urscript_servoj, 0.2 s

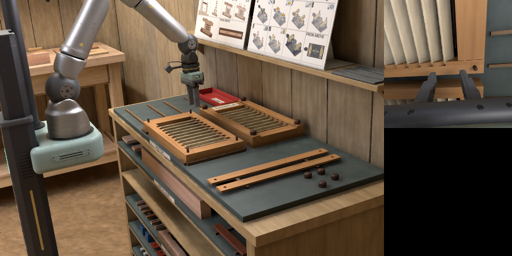R joints -6 27 -7 110 -1 43 0, 517 -15 111, 0 -7 -100, 0 100 -7, 40. Torso joints 480. Base. Camera -214 -1687 640, 37 87 -33, 91 -42 -8
servoj([-0.1059, 0.4706, -0.1274, 1.9283, -0.0200, 0.7469, 0.0082])
rq_move(162)
set_torso([0.480])
set_base([0.000, 0.000, 0.0000])

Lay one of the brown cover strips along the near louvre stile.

servoj([-0.0407, 0.4822, -0.0871, 1.8947, 0.0499, 0.7643, -0.0713])
